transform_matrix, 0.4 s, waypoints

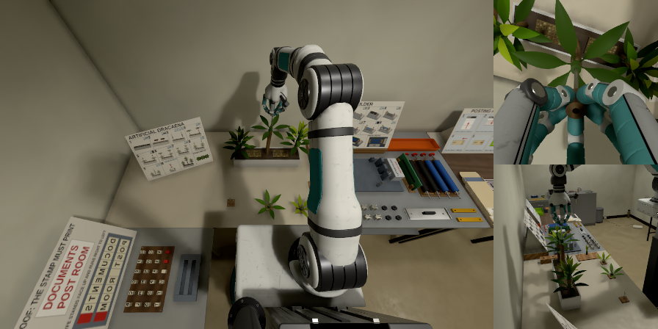R 714 58 426, -1 -1 -100, 59 81 -1, 15, tips 0 -15 146, 14 -5 146, 10 13 146, -9 13 146, -15 -5 146. Base. Head 0 57. Camera 13 187 1048, 54 0 -84, 0 -100 0
matrix: -0.806 0.591 -0.006 0.714 0.591 0.806 -0.007 0.058 0.001 -0.009 -1.000 0.426; gripper: 0.015; thumb: 0.000 -0.015 0.146; index: 0.014 -0.005 0.146; middle: 0.010 0.013 0.146; ring: -0.009 0.013 0.146; little: -0.015 -0.005 0.146
base: 0.000 0.000 0.000
head: -0.001 1.000

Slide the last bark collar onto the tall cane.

matrix: -0.807 0.591 -0.007 0.714 0.591 0.806 -0.007 0.057 0.001 -0.010 -1.000 0.370; gripper: 0.000; thumb: 0.000 -0.007 0.141; index: 0.002 -0.002 0.139; middle: 0.001 0.003 0.138; ring: -0.003 0.004 0.140; little: -0.003 0.001 0.139
